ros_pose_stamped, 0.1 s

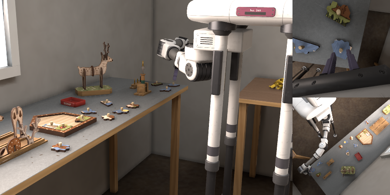R 585 -593 904, 17 6 -98, 35 -94 1, 30. Base. Camera -262 1586 1385, 42 -87 -25, -90 -43 1
pose: {position: {x: 0.5848, y: -0.5930, z: 0.9040}, orientation: {x: -0.980, y: -0.176, z: -0.090, w: 0.013}}
gripper: {position: 0.0301}
base: {forward: 0.0000, left: 0.0000, turn_left: 0.000}

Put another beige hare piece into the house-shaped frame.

pose: {position: {x: 0.5882, y: -0.5907, z: 0.8890}, orientation: {x: -0.980, y: -0.176, z: -0.090, w: 0.013}}
base: {forward: 0.0000, left: 0.0002, turn_left: 0.000}
